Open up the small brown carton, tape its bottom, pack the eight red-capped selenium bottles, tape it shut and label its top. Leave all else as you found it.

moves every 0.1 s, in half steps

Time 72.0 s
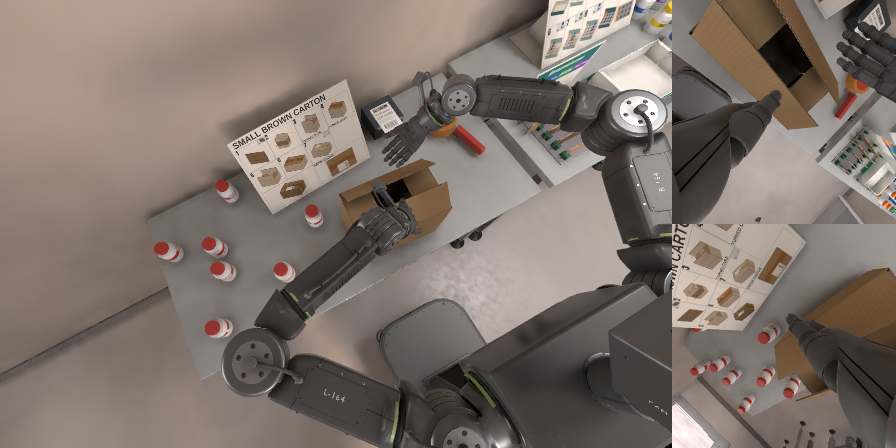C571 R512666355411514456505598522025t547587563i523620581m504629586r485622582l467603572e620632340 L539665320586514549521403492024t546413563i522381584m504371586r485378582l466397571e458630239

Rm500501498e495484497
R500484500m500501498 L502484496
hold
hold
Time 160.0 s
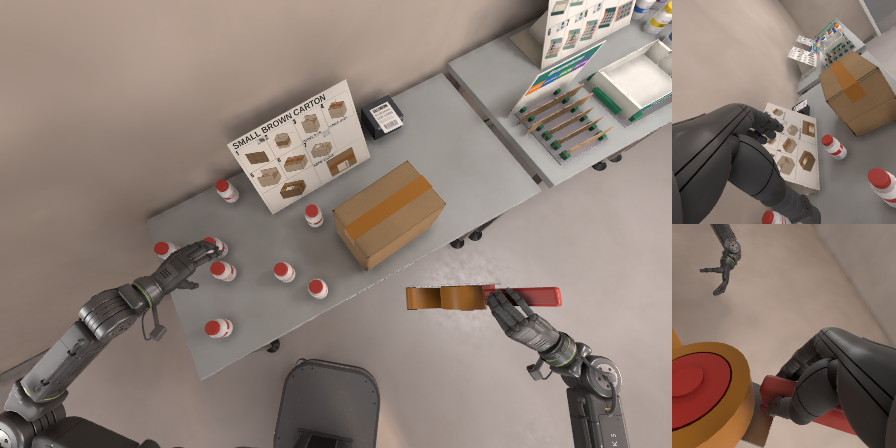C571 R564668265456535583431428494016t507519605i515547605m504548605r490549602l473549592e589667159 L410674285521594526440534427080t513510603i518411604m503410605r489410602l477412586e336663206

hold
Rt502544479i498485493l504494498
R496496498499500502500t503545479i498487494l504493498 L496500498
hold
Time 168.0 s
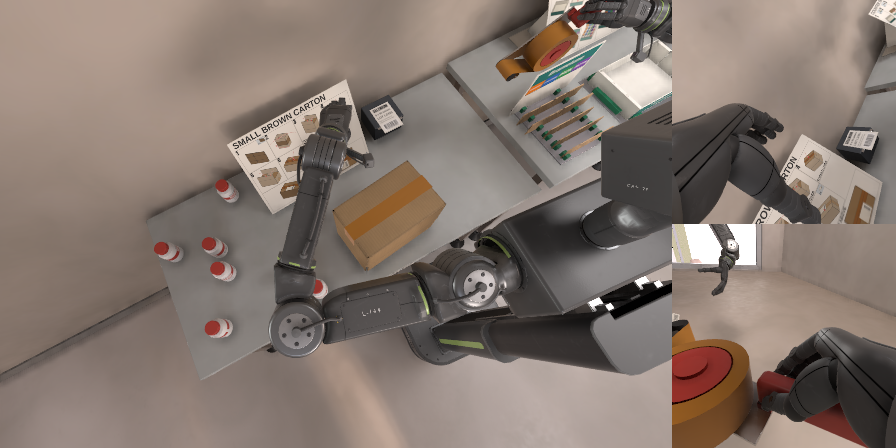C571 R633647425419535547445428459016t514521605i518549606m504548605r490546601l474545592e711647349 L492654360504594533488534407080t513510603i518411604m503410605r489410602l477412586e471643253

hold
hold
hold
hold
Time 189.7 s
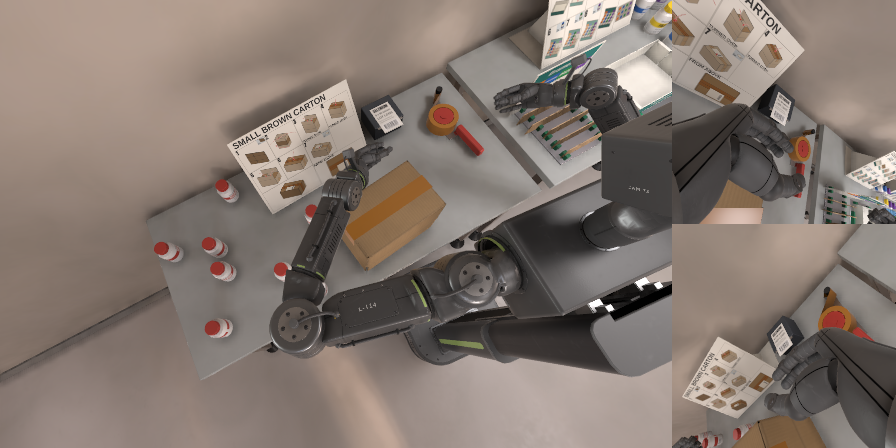C571 R592677393404511476488563577012t513524605i518549606m503549606r490551603l477549592e687700347 L515677361586511550545437437025t513481604i517445605m503441605r489440602l477435592e471648251

Rt500505500i500494500m500494500r500494500l500495500 Lt500497500i500505500m500505500r500505500l500504500
Rt500505500i500494500m500495500r500494500l500496500 Lt500497500i500505500m500505500r500505500l500504500
Rt500505500r500495499 Lt500496500i500505500m500505500r500505500l500505500
Rt500506500 Lt500496500i500505500m500505500r500505500l500505500
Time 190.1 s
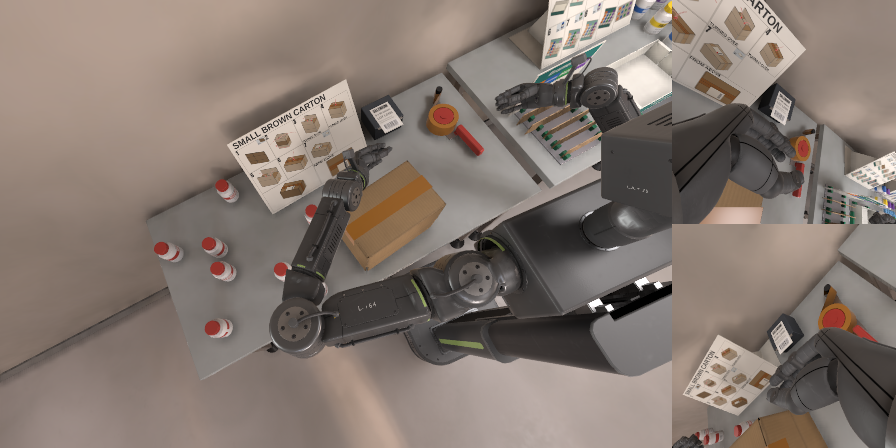C571 R592677393404511475488563576000t513530605i518543606m503542606r489544603l477544592e687699347 L515677361586511550545437437015t513477604i517451605m503447605r489446602l477440592e471648251

Rt500506500 Lt500496500i500505500m500505500r500505500l500505500
Rt500504499m500499499r500499500 L503498499t500496500i500505500m500505500r500505500l500506500
Rt501511496i499494498m500497498 Lt500496500i500504500m500505500r500505500l500506500
Rt502519491i499488495m501495497 Lt500496500m500505500r500505500l500506500
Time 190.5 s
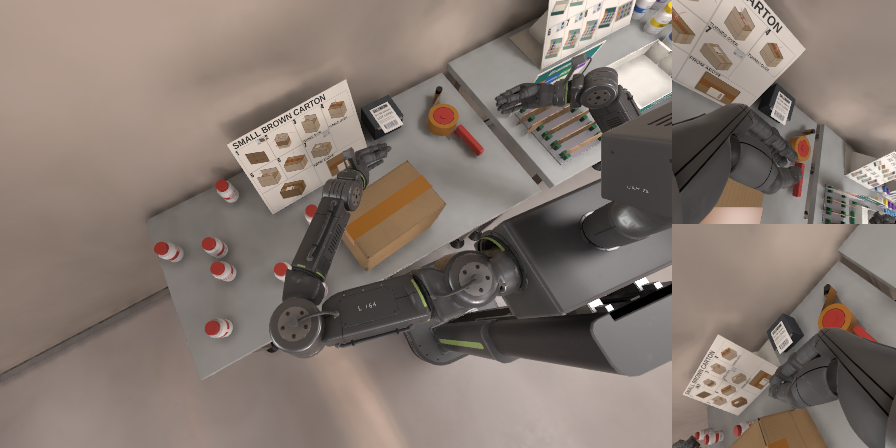C571 R592677393404511475488563576000t513535604i518543606m503541605r489542602l477544592e687699347 L515677361586511550545437437005t513472604i517456606m503453605r489452602l476447592e471648251

Rt502516493i499490496m501496498 Lt500496500m500505500r500506500l501506500
Rt501505498i500495498m500499500 Lt500496500l501506500
Rt500501500i499498499m499500500 Lt500496500i500501500l500506500
Lt500495500
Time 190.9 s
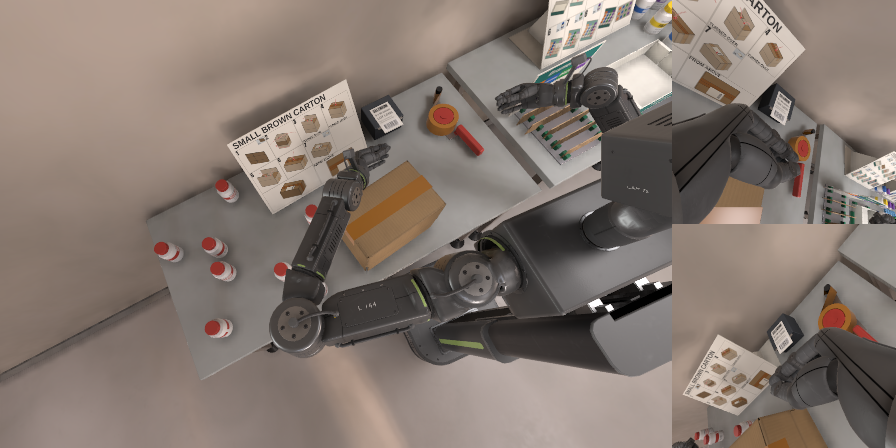C571 R592677393404511475488563576000t512537603i518543606m503541605r489542602l477544592e687699347 L515677361586511550545437437000t513469604i517458606m503458605r489457602l477453592e471648252

Rt500502499m501500500 Lt502496500i500499500
Ri500497499m501500500 Lt520488496i502475503m499487505r499495502l500499500
Lt535477487i504448496m499459506r497473505l496492501
Lt537466474i504435483m500429491r496445497l489470499
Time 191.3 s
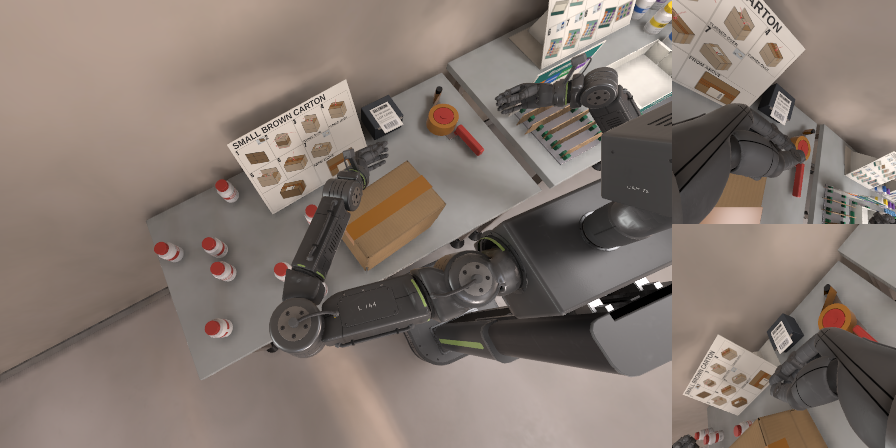C571 R592677393404511475488563576000t512535604i518543606m504541605r489542602l477544592e687699347 L515677361586511550545437437006t532457602i519434609m502443611r488450605l476454592e471648252

Lt520461466i503446473m501430477r496432481l487454489
Lt501467469i502469477r499452479l492454481
Li501486486r501478485l500470482
Lt494491492i500496495m501493493r501493494l501488490
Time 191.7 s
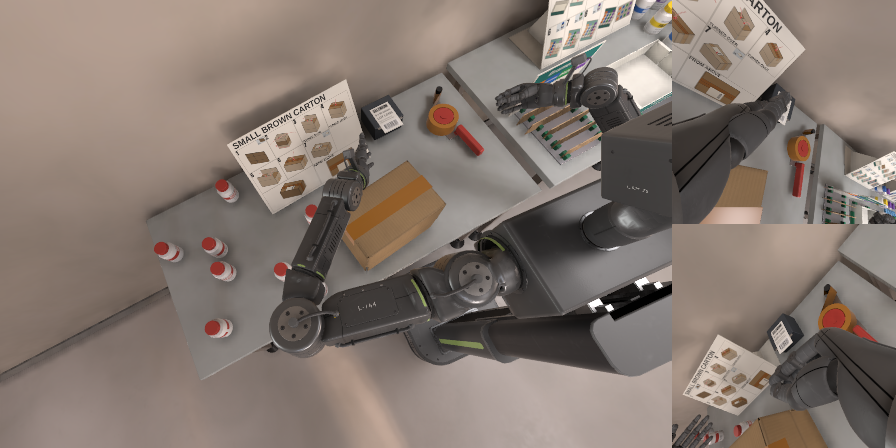C571 R592677393404511475488563576000t512535604i518543606m504541605r489542602l477544592e687699347 L515677361586511550545437437028t553419567i522382584m503375590r485386590l463406581e471648252

Lt496496497r500494494l503495495
Rt503504499i500501500 Lt497498499r500495495l501497496
Rt520511496i503523503m499512504r499505502l500501500 Lr500499499l501497497
Rt535522487i505550497m498543506r497525504l496509502 Lr500501500
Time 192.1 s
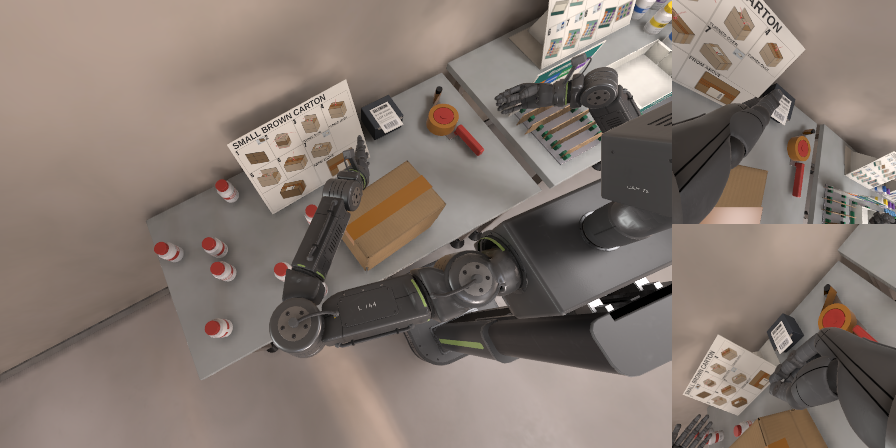C571 R592677393404511475488563576000t514536604i519545606m504541605r489542602l477544592e687699347 L515677361586511550545437437025t547413562i522380582m504371586r485380584l466398572e471648252

Rt537532475i503567480m499568495r496556497l488529499 Lr500500499
Rt520537467i501554473m501568480r496565485l489548488 Lr500498497
Rt501533469m502544478r499550480l492546480
Rt494521480m501522483l500529482
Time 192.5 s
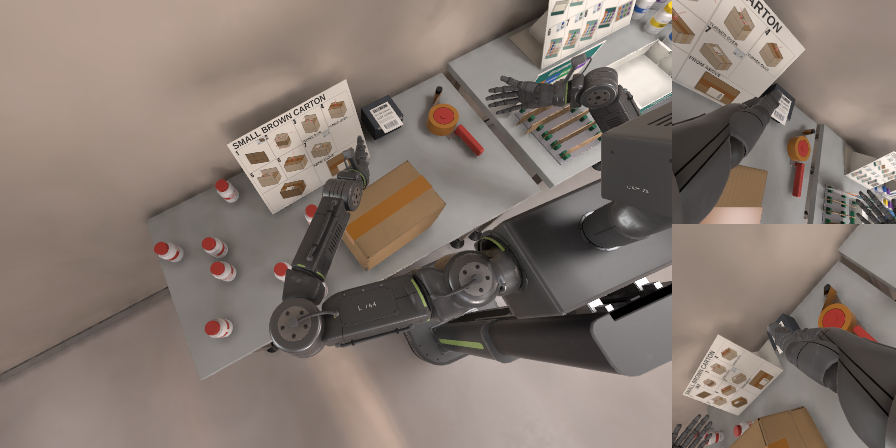C571 R592677393404511475488563576027t554578571i522615588m503619595r485610593l465589584e687699347 L515677361586511550545437437024t546413562i522380582m504371586r485379582l466397571e471648252

Rm500510491r501509492l501511491
Rt496503498r500505495l502505495
Rr500504495l501504497 B497502502
B488507508
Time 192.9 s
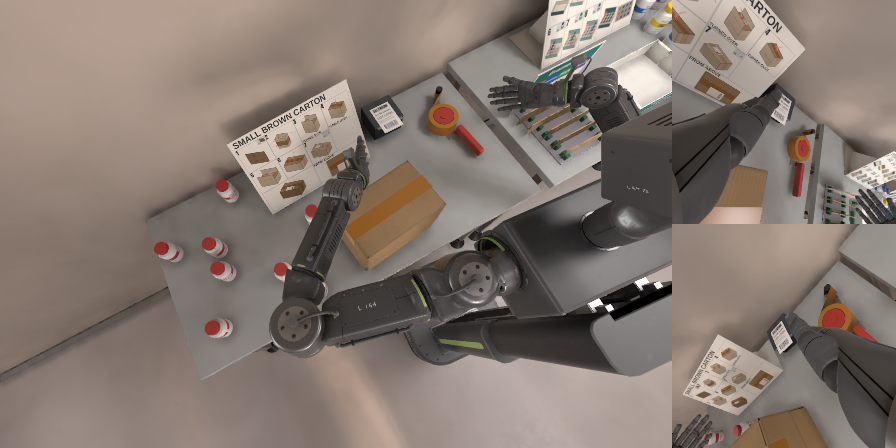C571 R592677393404511475488563576023t548587562i522617585m503629586r485620585l466601573e687699347 L515677361586511550545437437024t546413562i522380582m504371586r485378582l466397571e471648251

Rl500501499 B476515518
Rr500501499l500500499 B464523527
B454528533
Rl500499501 B448531536
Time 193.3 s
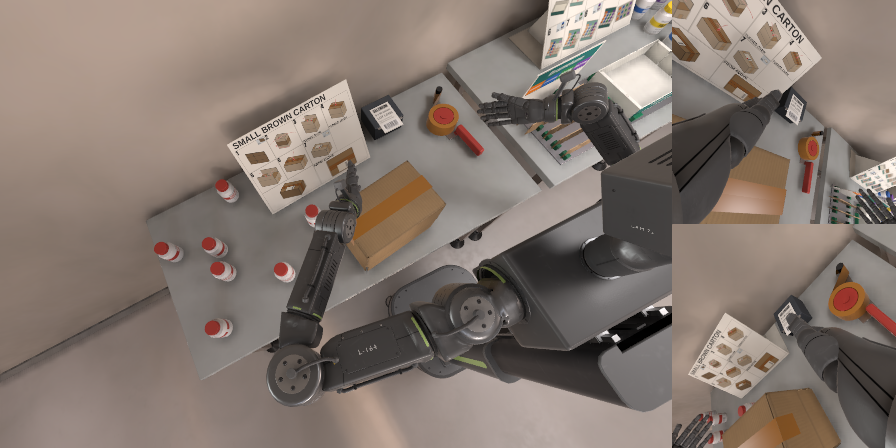C571 R582677377406511468482563575023t547587562i522618585m503629586r485622582l467602573e680699337 L508677339582511556549437440024t546413562i522380582m504371586r485378582l466397571e471648226

L499500497 B446532538
Rl499502498 B449531537
B455527533
B465522526
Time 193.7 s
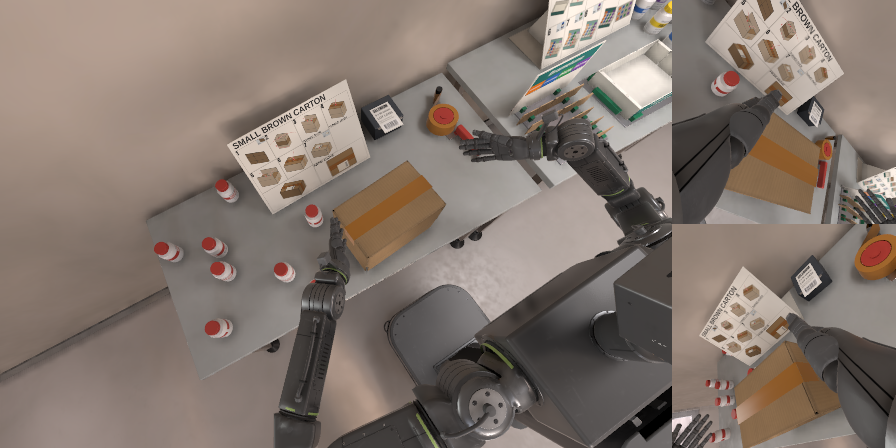C571 R570677352409511460475563573023t547587562i522618585m503629586r485622582l467601574e670699321 L499677308577511563555437445024t546413562i522380582m504371586r485378582l466397571e474648190

Rl500500499 B477514517
Rl500500499 B490506507
hold
Rl500499500
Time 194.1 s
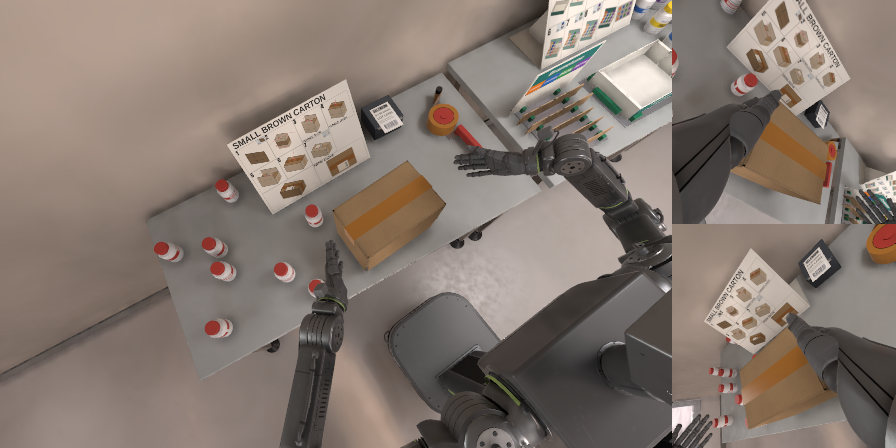C571 R566677341411511456472563572023t547587562i522618585m503629586r485622582l467601574e668699316 L497677294574511566557437447024t546413562i522380582m504371586r485378582l466397571e475648179

Rl500502497
hold
hold
hold
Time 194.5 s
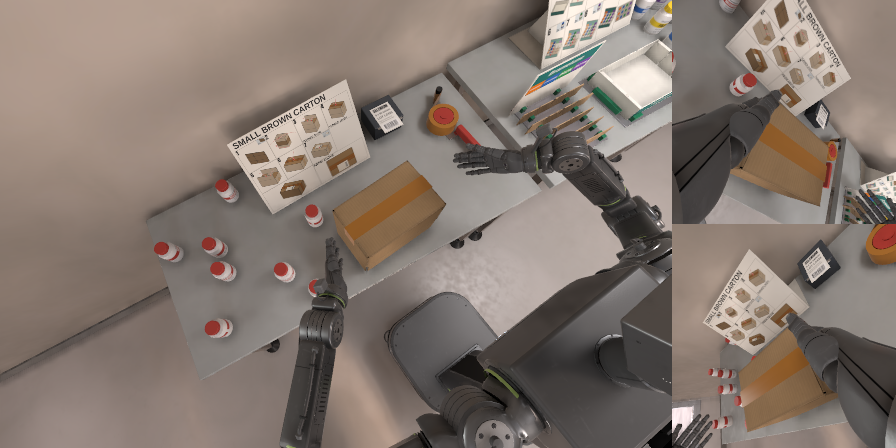C571 R565677342411511456472563572023t547587562i522618585m503629586r485622582l467601574e668699316 L497677295574511566557437447024t546413562i522380582m504371586r485378582l466397571e475648179

hold
hold
hold
hold
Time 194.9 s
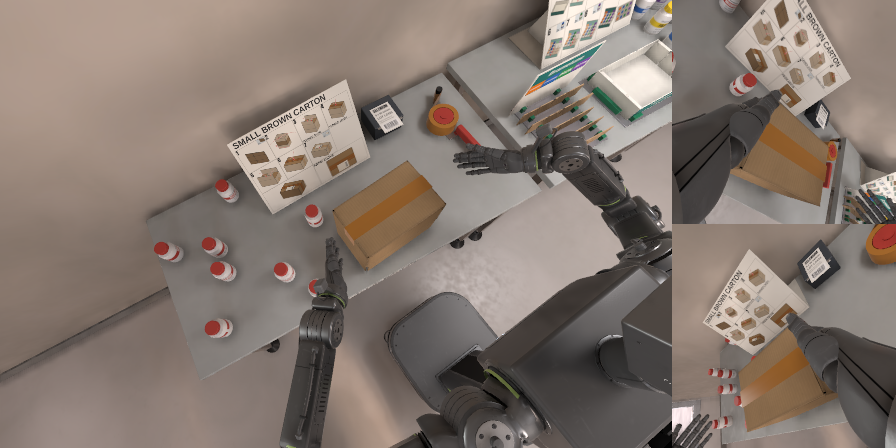C571 R565677342411511456472563572023t547587562i522618585m503629586r485622582l467601574e668699316 L497677296574511566557437447024t546413562i522380582m504371586r485378582l466397571e475648179

hold
R501504498 L501502498
R503514499e499516502 L503514499e499516502
R503528499e499528502 L503528499e499528502
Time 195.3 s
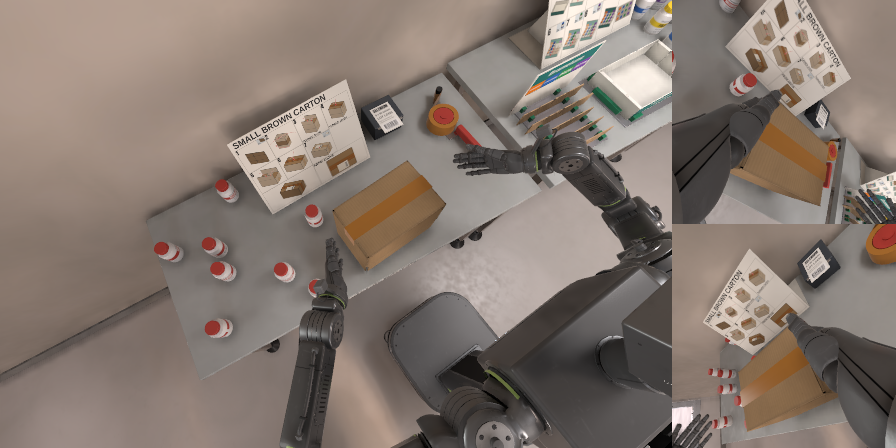C571 R565677342411511456472563572023t547587562i522618585m503629586r485622582l467601574e668700316 L497677295574511566557437447024t546413562i522380582m504371586r485378582l466397571e475648179

R503532499e499536502 L503532499e500536500
R501524498e499526502 L501524498e500528500
hold
hold
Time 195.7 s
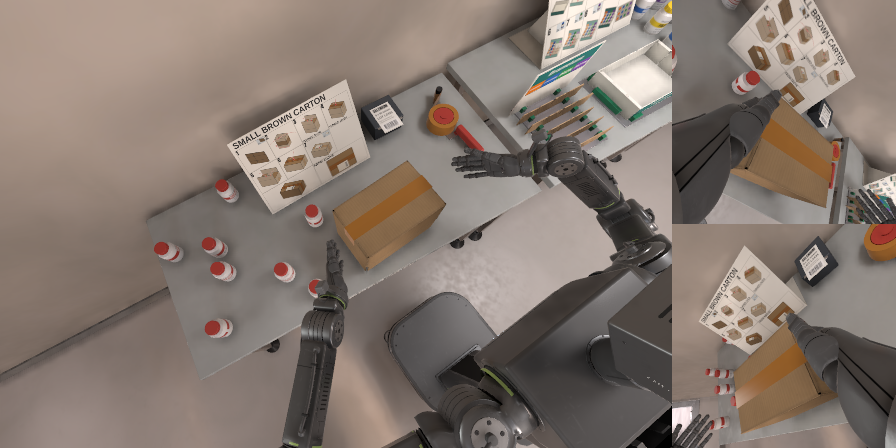C571 R565682342411511456472563572023t547587562i522618585m503629586r485622582l467601574e668704316 L497682295574511566557437447024t546413562i522380582m504371586r485378582l466397571e475653179

hold
hold
hold
R492532493507502504500 L508532507506496506500
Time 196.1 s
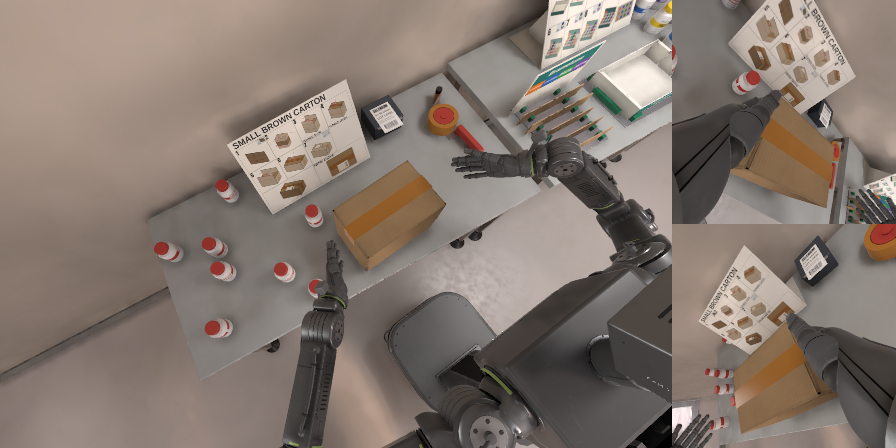C571 R565682342411511456472563572023t547587562i522618585m503629586r485622582l467601574e668704316 L497682295574511566557437447024t546413562i522380582m504371586r485378582l466397571e475653179

R482564488513504505500 L513564514509494512500
R475584484517506507500 L518584517513494514500
R473584483517506507500 L521582516513496514500
R475578484517506507500 L523576512511496513500
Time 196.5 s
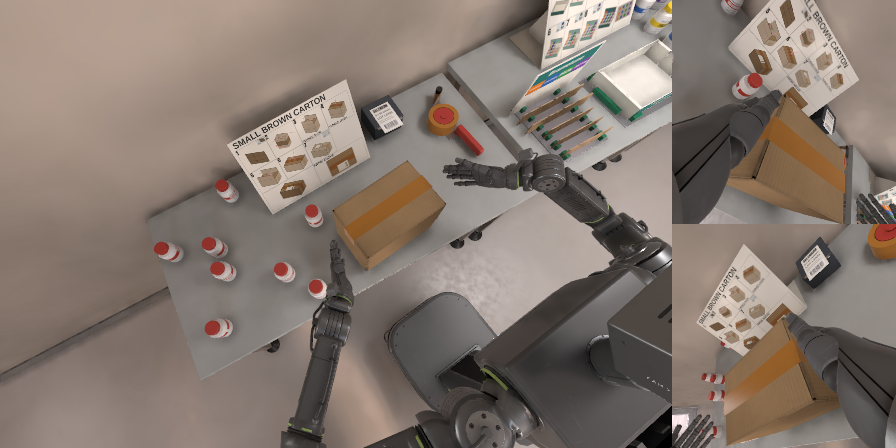C571 R561694340409512459472556578024t547587562i522618585m503629586r485622582l467601574e668710309 L498694298571512570563444446024t546413562i522380582m504371586r485378582l466397571e473655183

R476576485517506507500 L523574512511496513500
R476578485517508507500 L522574514512496511500
R476580485517508507500 L521578516514494512500
R473590483519508508500 L522588519516494513500
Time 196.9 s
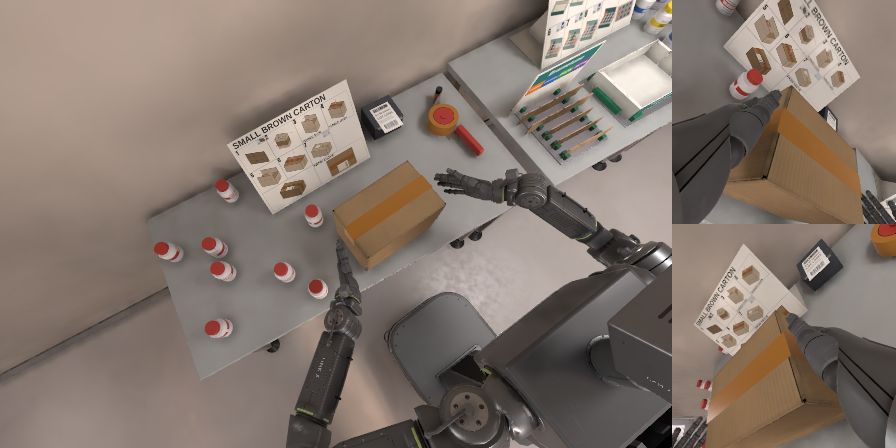C571 R558704339408512463473549583024t547587562i522618585m503629586r485622582l467601574e666715300 L501704301570512571566451443024t546413562i522380582m504371586r485378582l466397571e473664187

R469594481519508508500 L520592518515490515500
R469574478515506506500 L523574517e542618502
R468546476 L527548517e534588505
R468522476 L531524519503496504500e526564512
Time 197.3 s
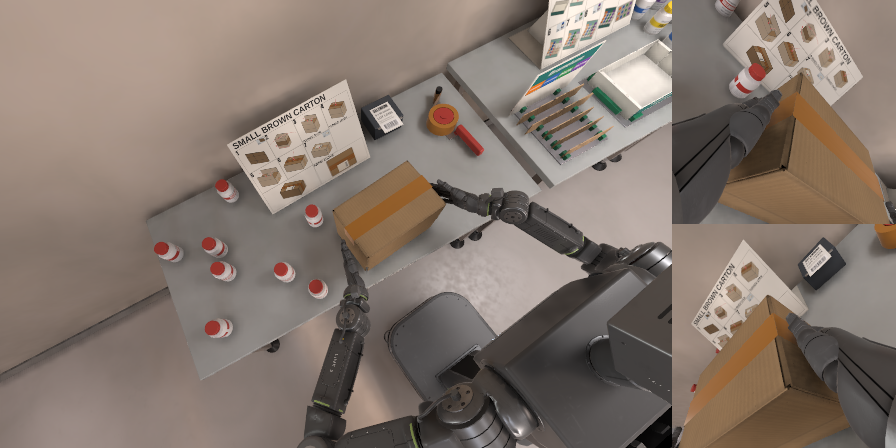C571 R552717336406511467474541588024t547587562i522618585m503629586r485622582l467601574e663720291 L505716304566512574571459443024t546413562i522380582m504371586r485378582l466397571e478682188

R471510477 L532512520e517548514
R479504484 L524506515
Ri500502497
Ri500501498m500500499 L511500504
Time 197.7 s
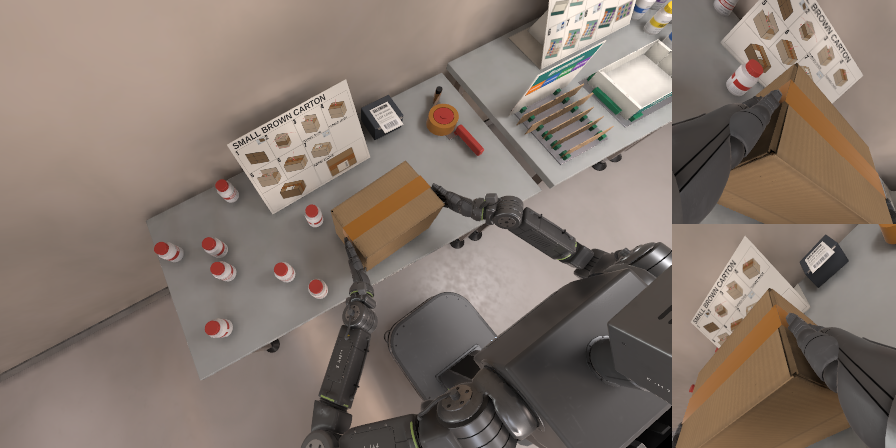C571 R549717334406512468475540588026t547587562i523621581m504631584r485622581l467601574e659722289 L508717306565512575573460444027t546413562i523378580m505369583r486377580l466397571e480688189

R496500495 Lm498503503r499502502
Ri499500499m500499501 Lm498504504
Ri499500499m500498502 Li499503503m498504505
R496494498496496500500r500498502l500499501 L507494504498504495500m498503504
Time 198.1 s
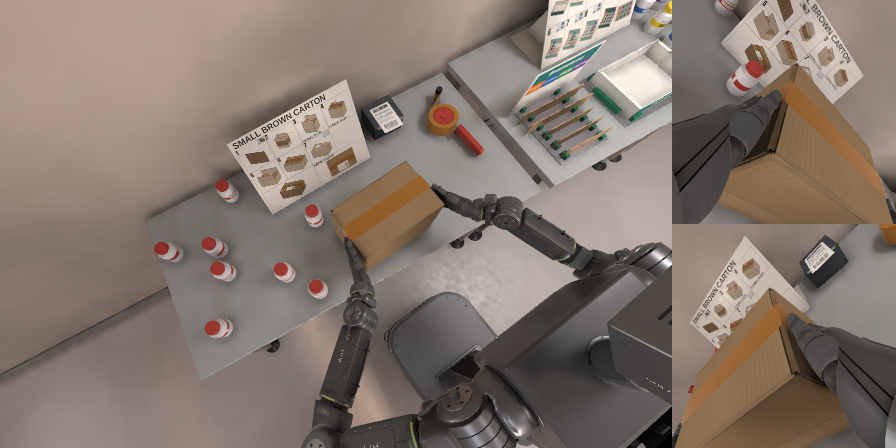C571 R549718334406512469476540588026t547587562i523621581m504631583r485623581l467602574e658723288 L508717306564513576573460444026t546413562i523378579m505369582r486377580l466397571e480688189

R494474503484496491500i498500499m499498503l499501498 L502474508488504489500i499503504m498504504r499502503
R490450510472496485500i498500499 L499450515477502480500i499503503m498505506e457434533
R489432519464498478500i499500498r500498503 L498432524466502475500i500503504e448418545
R491426525461498476500i499500499m500496505 L501428528462504470500i501504505m499506507r500504504
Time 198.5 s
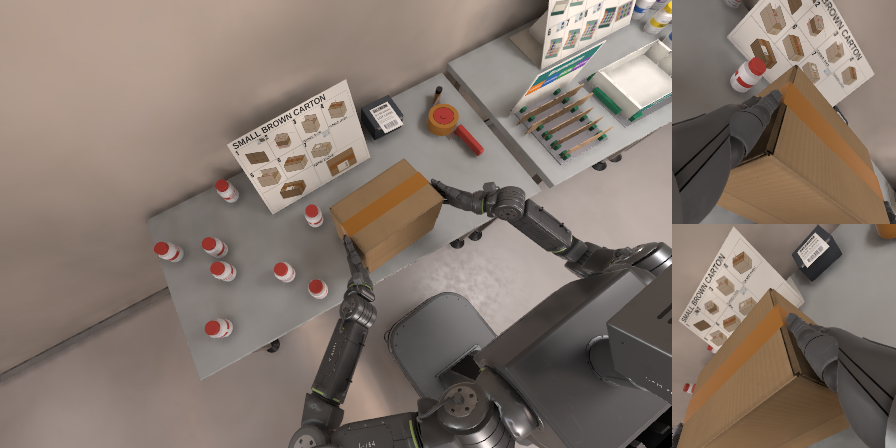C571 R548711336407516467480553582027t547587562i522622580m503631583r485623580l466602574e654723293 L506711309565516575570448451026t546413562i522378580m503369583r484377580l466397571e476681193

R495430529460496473500i500501497l500502497e455470612 L503432531462504470500m499506507
R496438532460496473500i500501497r501498502e465454622 L507440533462506470500m500507507r501504505
R496448532458496473500i500501496l500502497e475442625 L507448538462506470500m500507507
R495458534457498474500i500501496m501495505l500502496e479434618 L506456540460506469500
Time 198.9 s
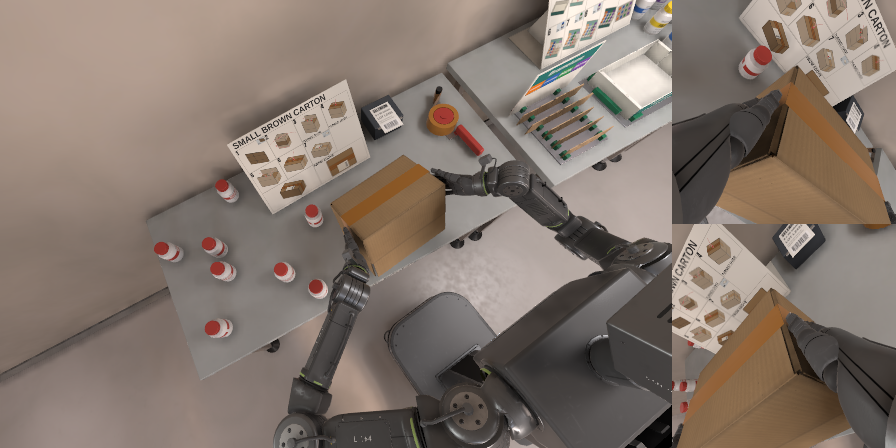C571 R547703341410522463489571569027t547587562i522623578m503632582r485624579l466602573e648718310 L506703314567522571560429464025t546413562i522380582m503371584r485378582l466397571e470672201

R494464536457498474500i501502495m501495506r501496505e479428609 L505464541460504469500m500506507
R493470537457498474500i501500499m501493508l500502496e484420605 L505470541460504469500m499507507r500502502
R492476539459496475500i500498504r501494506l500502496e490412597 L504478543462504470500i501502502
R494486540459498475500i500497506m501492509l500502496e492410589 L504486543463504468500
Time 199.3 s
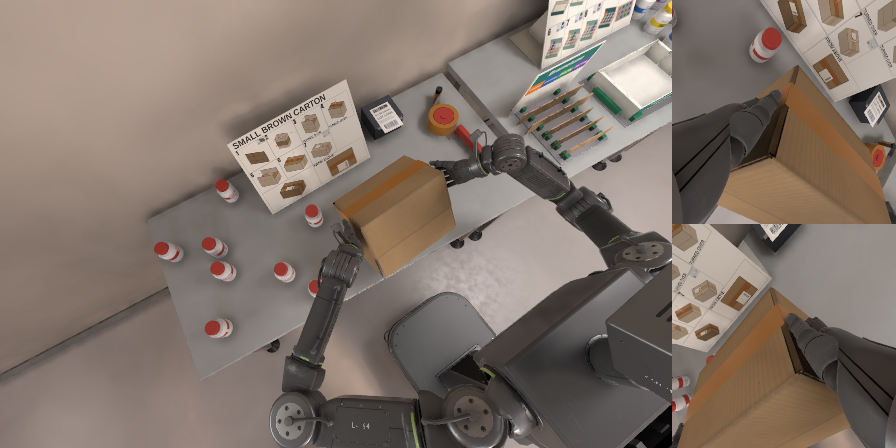C571 R547699347413526457500585552027t547587562i523623578m504632582r485624579l467604571e646706326 L505699320571527565549415481025t546413562i522379581m503371584r485378582l466397571e469670212

R493498542457498474500m500491510l500502496e492410578 L503498545463504468500m499507508r501503503
R493508542457498474500m500490510l499501498e486414568 L502506547463502468500
R491514541457498474500i500498503m500490510r500496505e481418560 L502514547463502468500i501503503
R490520540456500476500e474420552 L500520546463502468500e509500587
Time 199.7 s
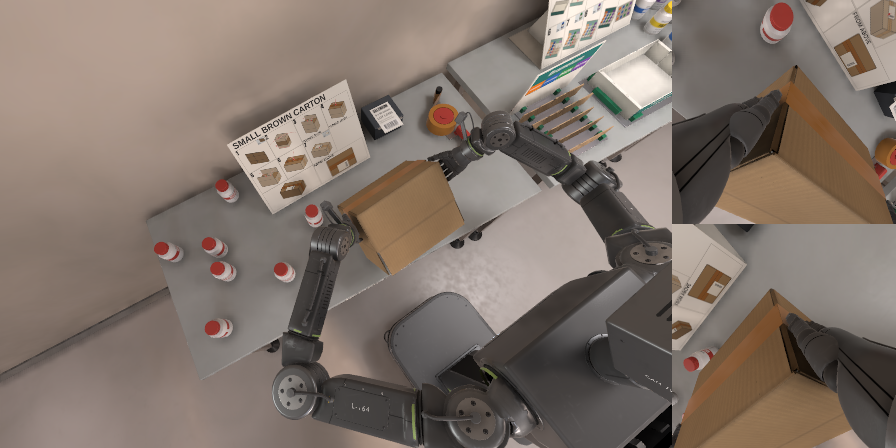C571 R546701353417529452512593535026t547587562i523622580m504630583r485622581l466603572e645693338 L504701325575529559537407498025t546413562i523379581m503370584r485378582l466397571e469670224

R484530537456500476500i500499501r500496505l500501499e463428546 L497530544463500468500
R481540535456502476500i500498502r500494506e454434539 L491542541463500468500m500508509
R476552532458500477500m500490510e441440534 L488554539463500468500
R475562530460502478500l500501498e433448527 L485564535464500469500m499508508
